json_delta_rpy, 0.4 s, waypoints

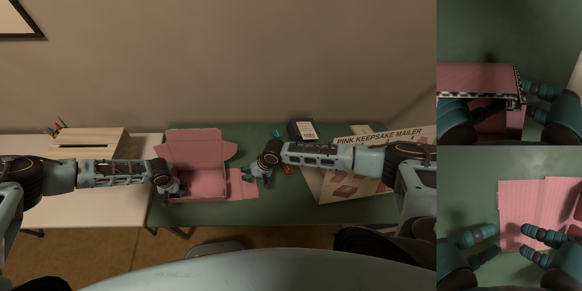R 393 -206 23, 1 14 -99, 8 99 14, 30, tips 19 -24 109, 19 23 109, -19 23 109, -19 -23 109. L 386 148 -5, 0 -1 -100, 9 100 -1, 12, tips 19 14 109, 19 -14 109, -19 -14 109, -19 14 109. Base. Head -8 55. Camera 122 -11 703, 57 -8 -82, -14 -99 0

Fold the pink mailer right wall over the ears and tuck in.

{"right": {"position": {"x": -11.7, "y": 1.2, "z": -15.8}, "rotation": {"roll": 0.8, "pitch": -0.1, "yaw": -0.1}, "thumb": {"thumb_x": 0.0, "thumb_y": 0.1, "thumb_z": -0.1}, "index": {"index_x": 0.0, "index_y": 0.1, "index_z": -0.1}, "middle": {"middle_x": 0.0, "middle_y": 0.1, "middle_z": -0.1}, "ring": {"ring_x": 0.0, "ring_y": -0.2, "ring_z": -0.2}}, "left": {"position": {"x": -0.3, "y": 1.2, "z": -6.6}, "rotation": {"roll": 0.6, "pitch": 0.2, "yaw": 0.3}, "grip": 0.19, "thumb": {"thumb_x": 0.0, "thumb_y": -1.4, "thumb_z": -0.9}, "index": {"index_x": 0.0, "index_y": -10.7, "index_z": 6.9}, "middle": {"middle_x": 0.0, "middle_y": -5.0, "middle_z": 7.0}, "ring": {"ring_x": 0.0, "ring_y": -1.3, "ring_z": -0.8}}, "base": {"forward": 0.1, "left": 0.4, "turn_left": 0.0}, "head": {"pan": 0.1, "tilt": 0.0}}
